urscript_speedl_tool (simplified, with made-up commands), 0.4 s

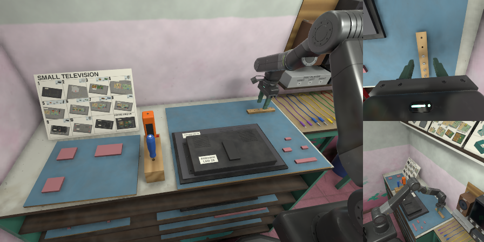R 440 572 797, 0 100 0, -16 0 99, 51. Base. Camera 637, 0 66 75, 100 0 0

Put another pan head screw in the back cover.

speedl(in_tool([0.001, 0.000, 0.004, 0.00, 0.00, 0.00]), a=5)
rq_move(138)
set_base([0.000, 0.000, 0.000])
